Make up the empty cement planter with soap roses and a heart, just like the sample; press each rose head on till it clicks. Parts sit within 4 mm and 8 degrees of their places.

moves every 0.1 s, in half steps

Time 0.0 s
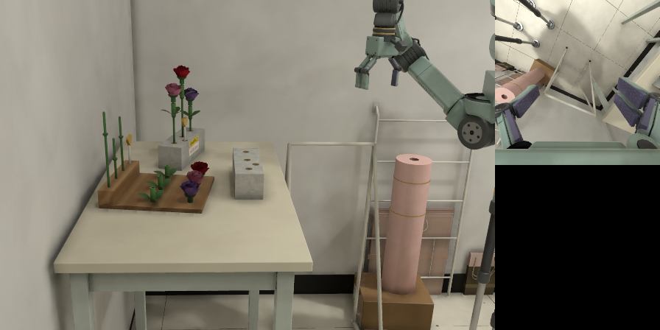C519 R599573654499600497415498448120e637557724

hold
R500494500
R500482500e500482500
R500466500e500464500
R500452500e500452500
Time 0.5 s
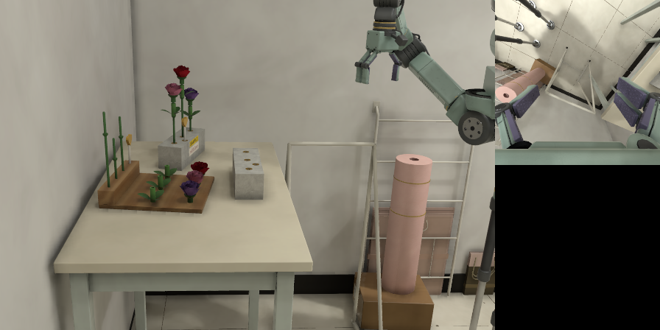C519 R599568654499600497415498448120e637553724

R500444500e499450496
R500448500e501454497
R502458499e500458500
R500462500e501458502
R500464500e499460503
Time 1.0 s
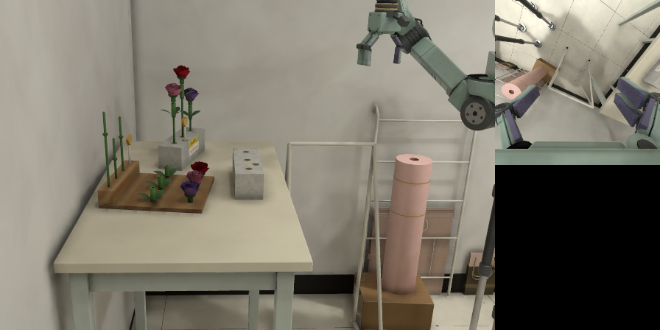C519 R599555654499600497415498448120e638541723

R500478500e499472506
hold
hold
hold
hold
hold
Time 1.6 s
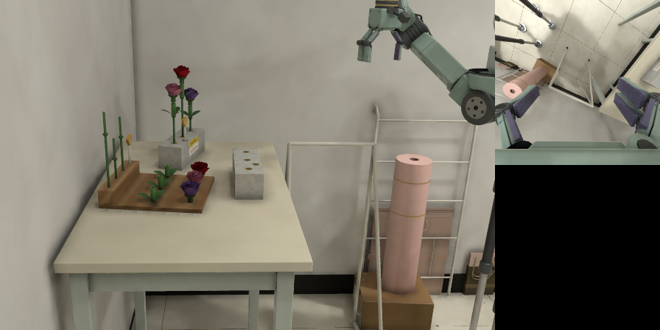C519 R599553654499600497415498448120e637538724

hold
B501502500
B502505500
B503507500
B504509501
B505512501
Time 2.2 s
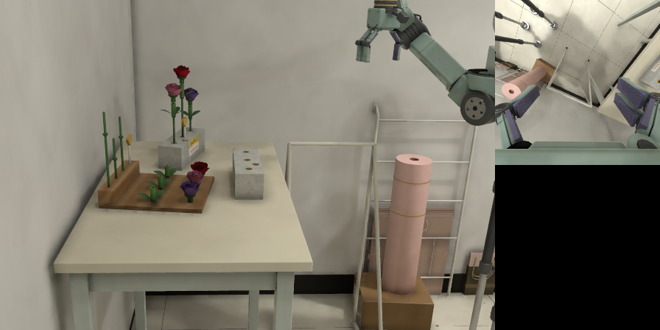C519 R598553651499600497415498448120e636538721

B506514501
B507516501
B508518501
B509521501
B510523501
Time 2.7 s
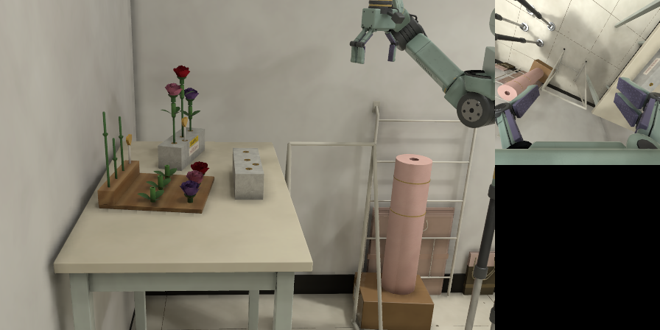C519 R592553643499600497415498447120e630538713

B511525501
B512526501
B513529501
B514531502
B514532502
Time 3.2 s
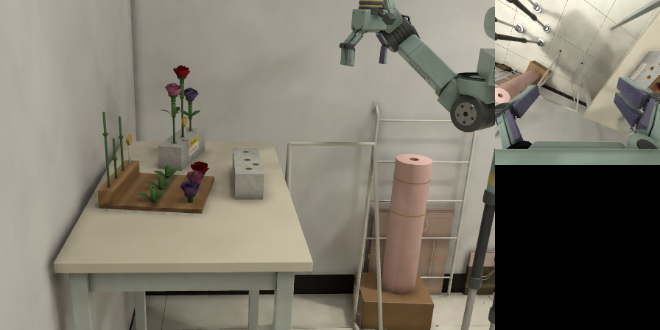C519 R582553630499600497415498447120e620538700

B515534502
B516536502
B517538502
B517540502
B517540502
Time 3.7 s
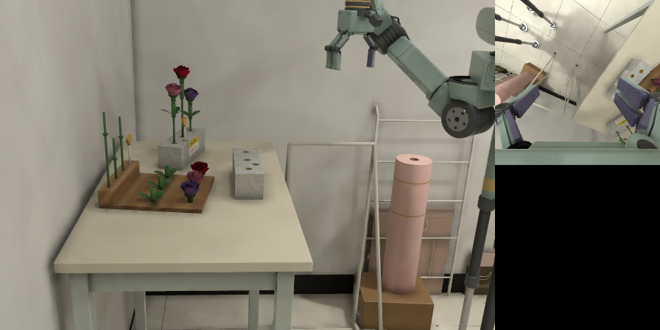C519 R570553612499600497416498446120e607538683

B518541502
B519542502
B519544502
B519544502
B520546502
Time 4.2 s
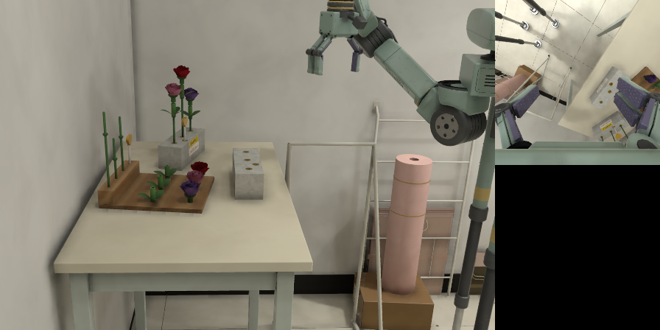C519 R556553591499600497416498446120e592538662

B520546503
B521547503
B521547503
B521547502
B520547502
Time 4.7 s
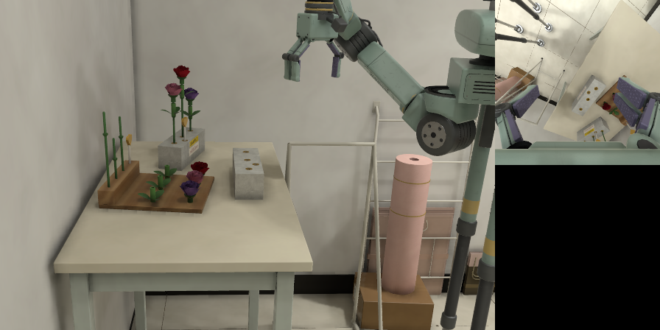C519 R539553568500600497417498445120e575538639

B520547502
B521547503
B522548503
B521547502
B520547502
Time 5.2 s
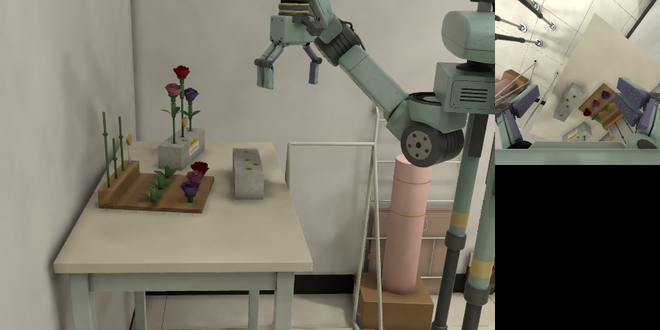C519 R524553544500600497417498444120e559538616

B520548502
B520546503
B520545503
B520545502
B520544502
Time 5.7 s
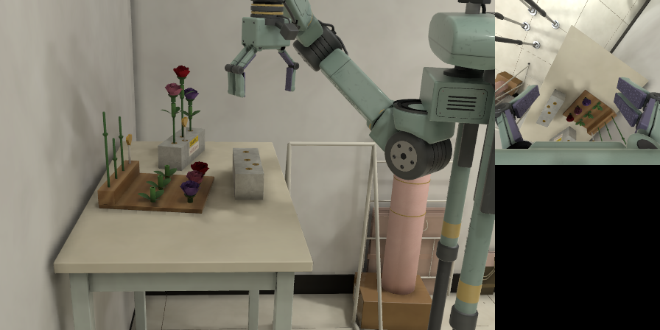C519 R509553521500600497418498443120e543538593

B519543502
B518541502
B517540502
B517539502
B517538502
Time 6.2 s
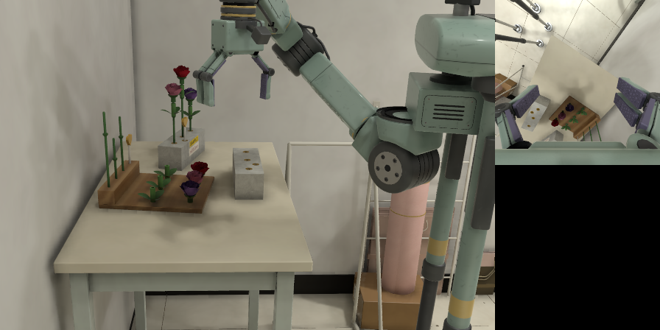C519 R496553500500600497418498443120e530538572

B516536502
B515534502
B514532502
B513531502
B513529502
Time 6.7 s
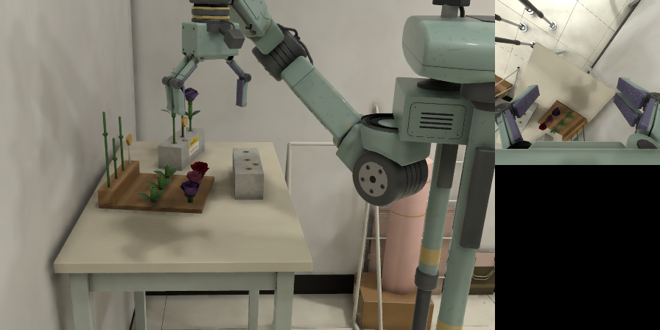C519 R485553483500600497419498442120e518538555

B512527501
B511525501
B510523501
B509520501
B508518501
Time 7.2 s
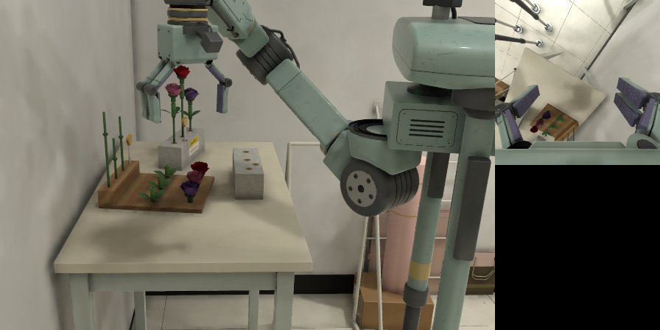C519 R477553471500600497419498442120e510538543

B507516501
B506515501
B505512500
B504509500
B503507500
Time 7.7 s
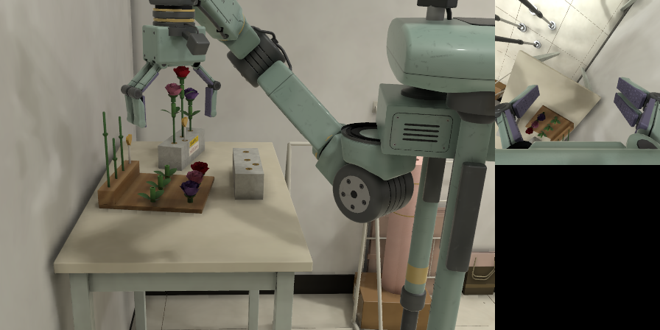C519 R473553464500600497419498442120e506538536

B502505501
hold
hold
hold
R498502511498504501500
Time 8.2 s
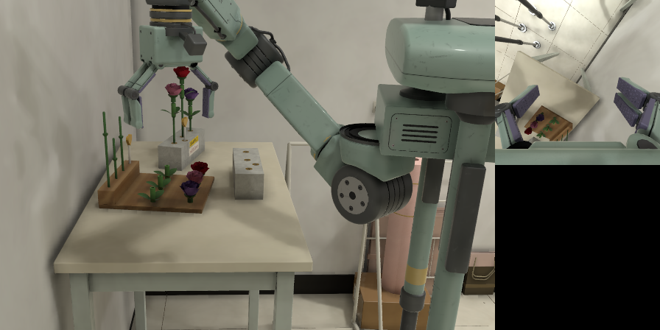C519 R472553463500600497419498441120e505538535

R494506523498510501500
R488510544497520502500
R483514562492528503500
R480518574491534504500
R479520579491536504500
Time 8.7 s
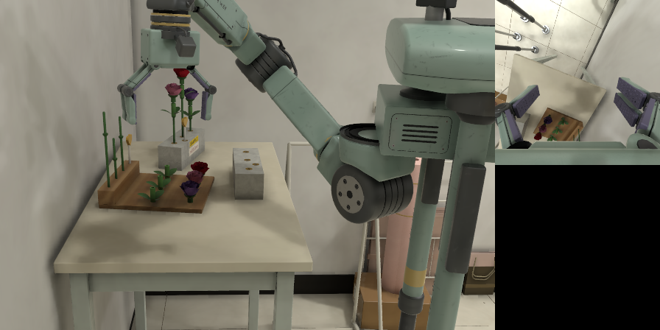C519 R469556475496600492409494458120e512542545

R479520579493538504500
R480520578493536504500
R480520581493536504500
R479518579492536503500
R479518579492538503500
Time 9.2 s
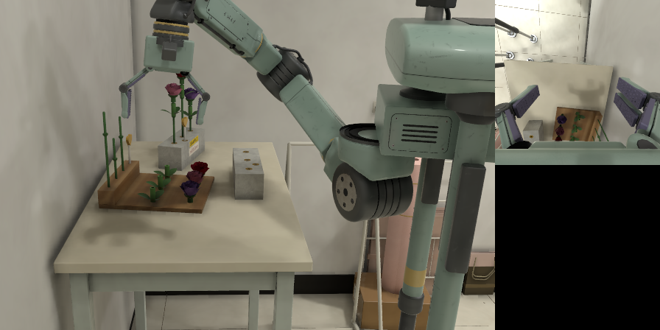C519 R463561496490599488401489491120e523550557

R479520579492538506500
R480520581492536506500
R480520581493536504500
R477520580493536504500
R479520579493536504500e543512517
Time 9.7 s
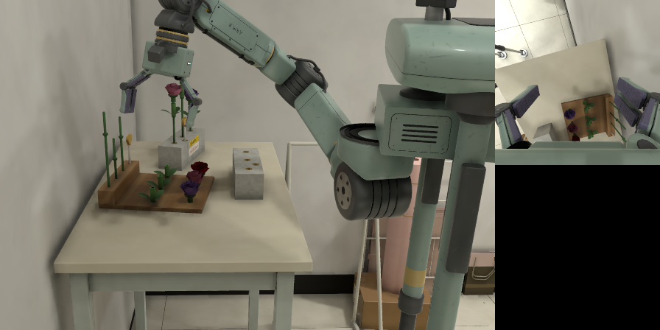C519 R457567517481597485404486526120e534557564

R480518578493536504500e553492510
R479518579493538504500e552490509
R479518579492536506500e537502509
R478520582492536506500
R480520581493536504500
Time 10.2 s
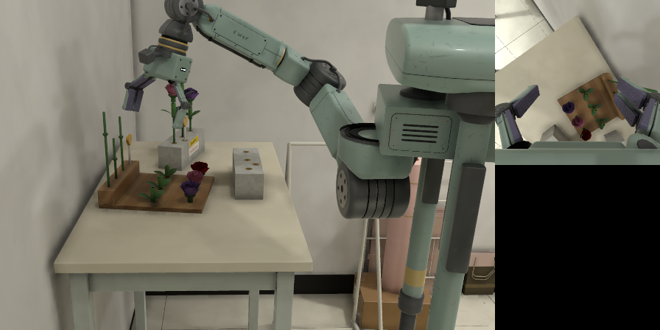C519 R451572538473595485419486557120e545557567

R480518578493536504500
R480518581492538506500
R480520581492538506460
R479520579493536504460
R477520580493536504460
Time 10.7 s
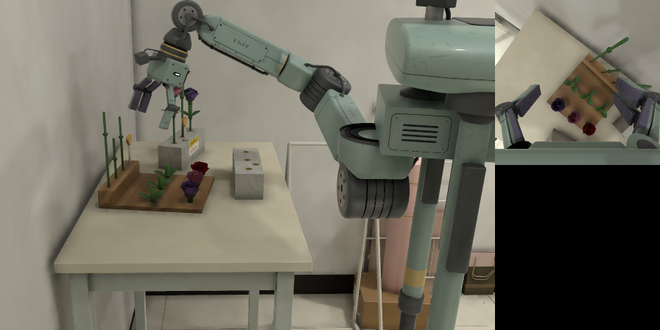C519 R446577559465593489443488581114e548561569

R479518579493536504460
R480518581493538504460
R480518578493536504460
R479520579492536506464
R477520578492536506500
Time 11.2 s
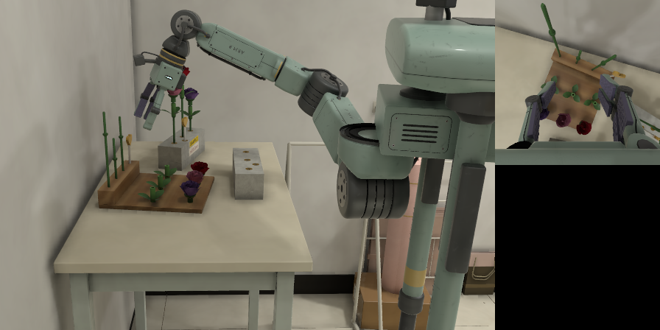C519 R440582580459591494473494596070e546564569

R479520579493536504500
R479518577493536504500
R482516570493534504500
R486512551497524502500
R491508533499516503500
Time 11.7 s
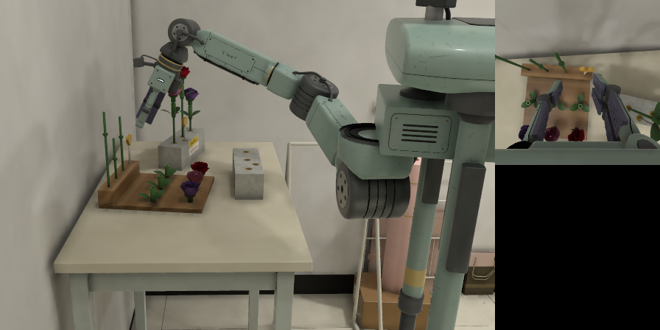C519 R435587599455590501502500600052e541565569

R494502513
R499500506
hold
hold
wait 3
R489508502
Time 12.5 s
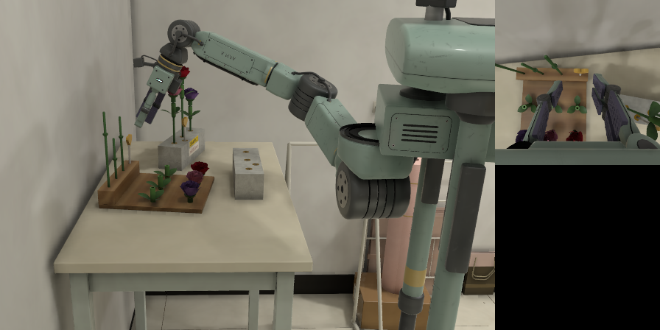C519 R434587601454589503505500600052e541565569

R478516507
R465530512499502498500
R457538515
R459544511
R468546507
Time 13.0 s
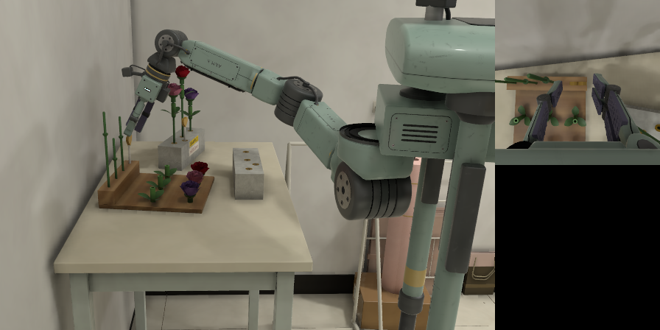C519 R426595603455589502506501600052e532568567

R478538503
R487530502
R493516500501500502500
hold
R500500500
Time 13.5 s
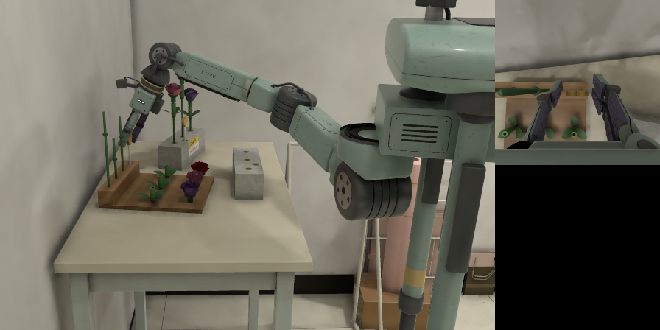C519 R422601604455589503506500600052e530572567

R500500500500500500477
hold
hold
hold
hold
hold
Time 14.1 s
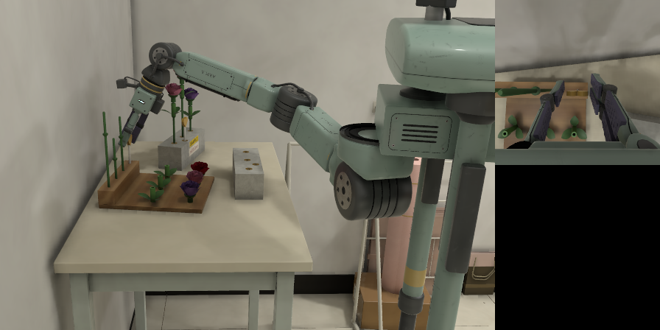C519 R422601604455589503506500600041e530572567

hold
hold
hold
R500500500500500500495
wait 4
R500486500
R500468500
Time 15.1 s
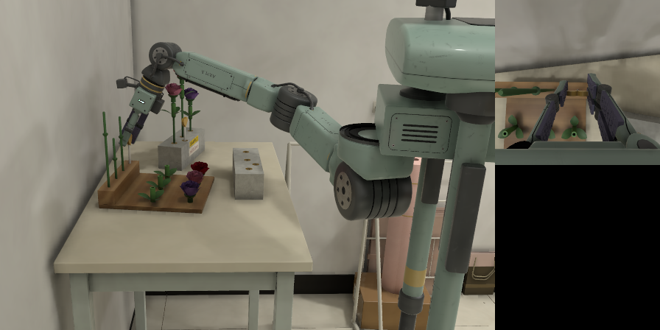C519 R422601604455589503506500600033e529571567

R500444500
R506430498
R526432495
R550448493500498500500
R580468490500496500500
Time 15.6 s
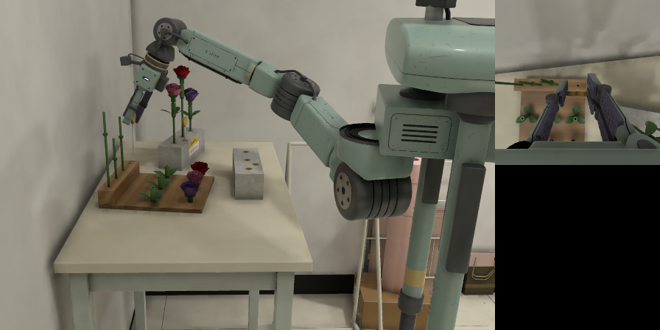C519 R428585603455589503506500600033e532563566

R599484486
R610490484497494499500
R611492483497492499500
R614492484
R610492484499494498500
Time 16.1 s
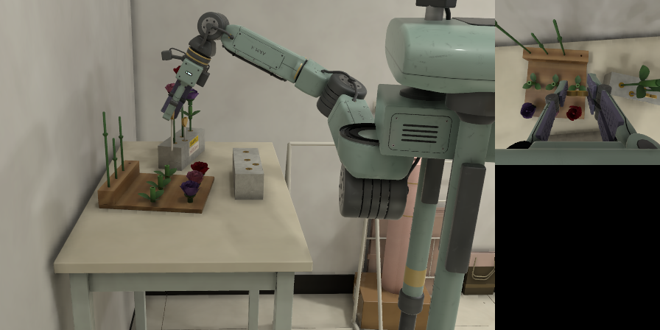C519 R455582599454589501502499600033e561565571

R613492485499494498500
R613492485497494499500
R613490485497494499500
R611490483499494498500
R611492483499494498500
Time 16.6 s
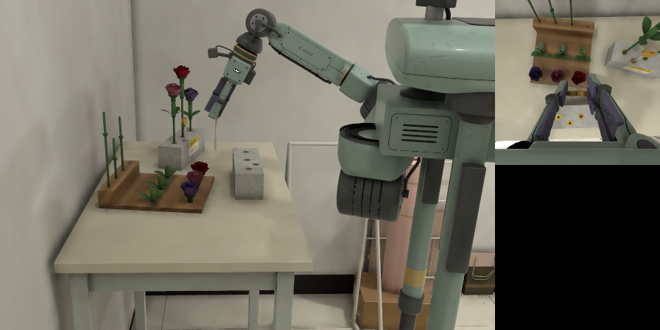C519 R485579595454589499497499600033e587568567

R608494485499494498500
R599500486499494498500
R582508489
R549522494
R522528497497498499500
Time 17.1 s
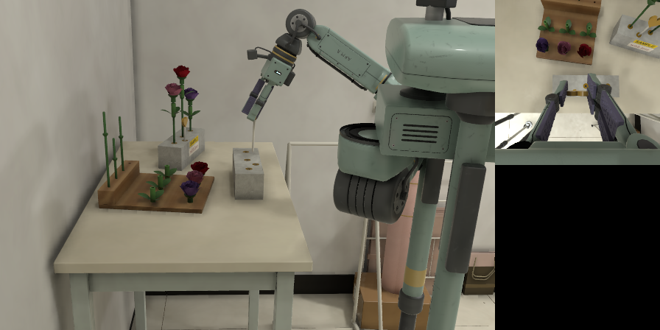C519 R507580592454589498494499600033e604574561

R506520498
R500508500
hold
hold
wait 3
R499506496501502497500
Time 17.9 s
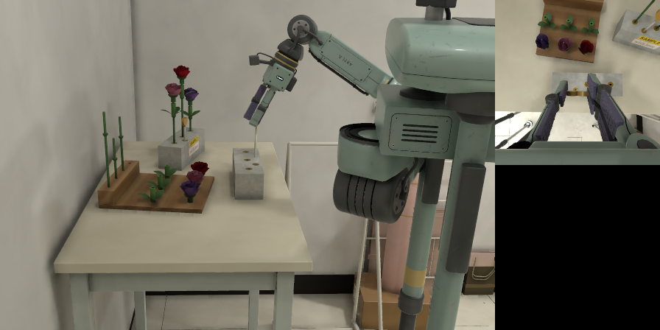C519 R507583592455589496493500600033e604576561

R500512493501502494500
R500512493499502496500
R501510497
R500512500
R500512500
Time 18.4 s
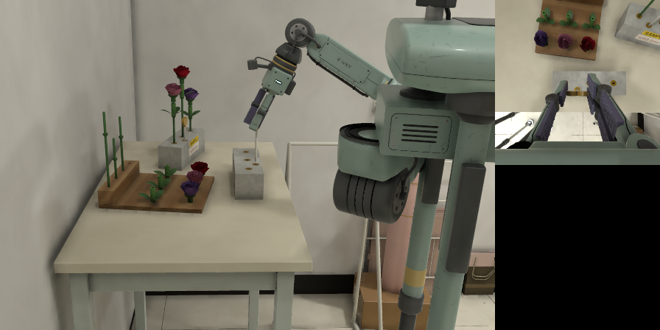C519 R507586591457590497494501600033e605576561

R500514500
R502518499
R502534499
R500548500
R498548501
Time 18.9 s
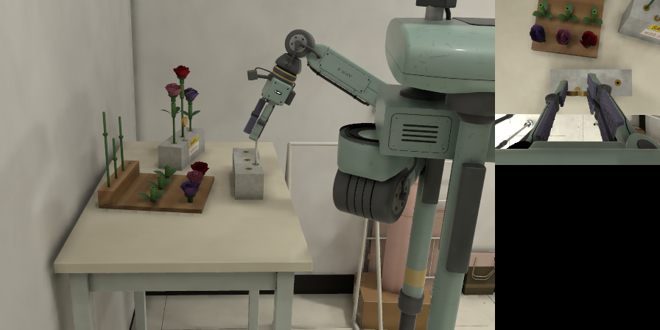C519 R508593591457590497494501600033e606581560

R500540500
R500522500
R500508500
hold
hold
R500502500500500500515
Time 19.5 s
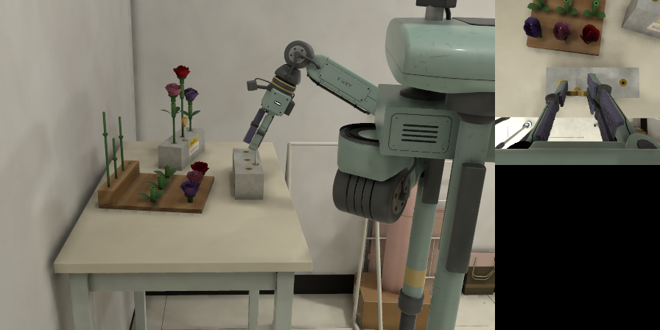C519 R507598591457590497494501600033e607584560

hold
hold
hold
hold
hold
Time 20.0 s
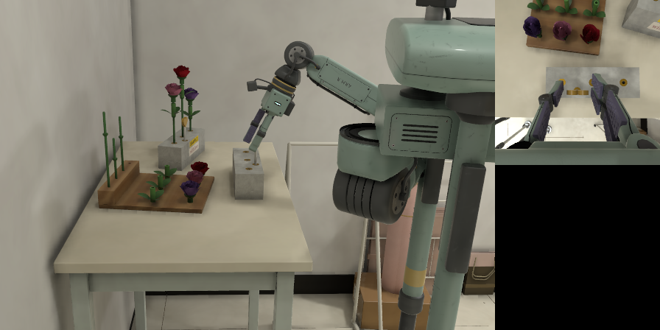C519 R507598591457590497494501600048e607584560

R502492499
R504478499
R506458501
R504442499
R488444493500504500500
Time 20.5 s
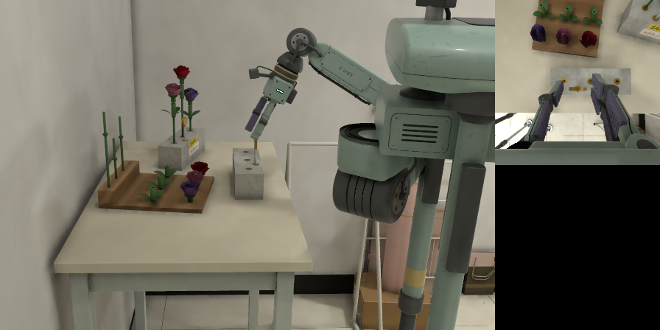C519 R508589591457590497495501600048e607579560

R458466485500508500500
R428490476500512500500
R407504469501514502500
R399510464501516502500
R396510464501518502500
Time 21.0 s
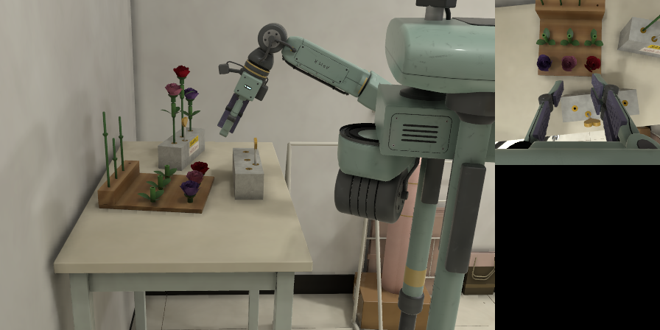C519 R487587583457590503507500600048e596572565

R395510465501518502500
R395508465501516502500
R396510464501516502476
R396510464502518503500
R395508465502518503500
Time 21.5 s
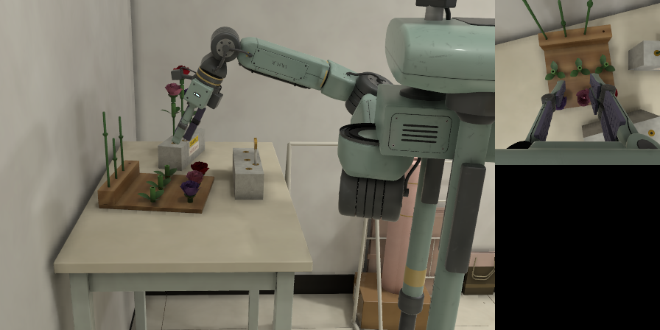C519 R460590574457590510522499597038e575563569

R393508466501518502500
R396514474501516502500
R400518487501512502500
R419518501501508502500
R443516509
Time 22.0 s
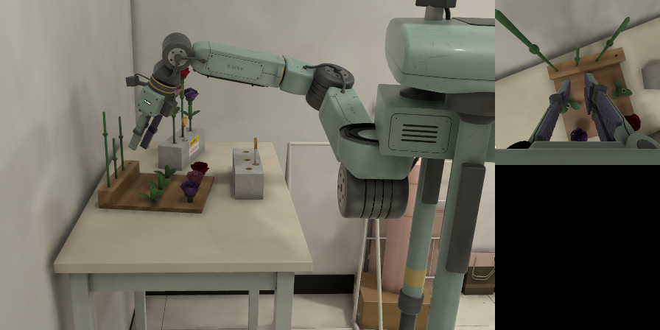C519 R435594569458590515533499594024e550559568

R470510508
R489504505
hold
hold
hold
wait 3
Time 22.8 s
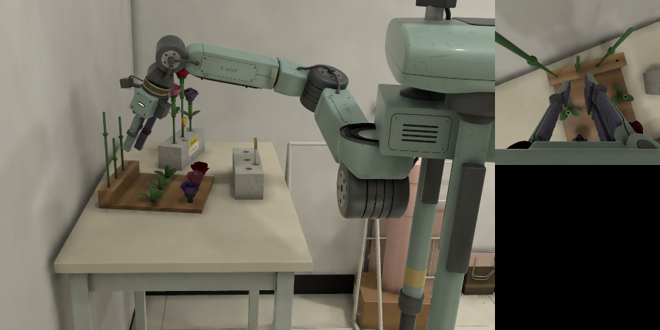C519 R433595570458589516533499594024e547559568

R491502504
R481506508499500498500
R469512511
R461516517498500497500
R458520516
